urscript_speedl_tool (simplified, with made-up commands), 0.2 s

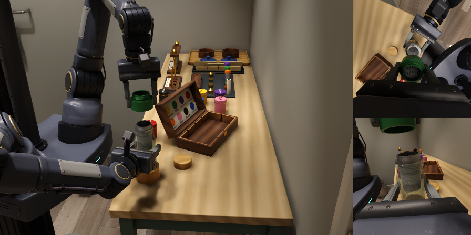R -102 566 912, 28 17 94, 96 1 -28, 63. L -108 430 937, 1 100 -4, -98 0 -20, 62. Base. Camera 672, -1 46 89, 100 2 0

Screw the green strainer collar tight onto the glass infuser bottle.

right: speedl(in_tool([0.000, 0.000, 0.000, 0.00, 0.00, 0.00]), a=5)
right: rq_move(132)
left: speedl(in_tool([0.080, 0.001, 0.110, -0.02, 0.32, -0.10]), a=5)
left: rq_move(132)
set_base([0.000, 0.000, 0.00])
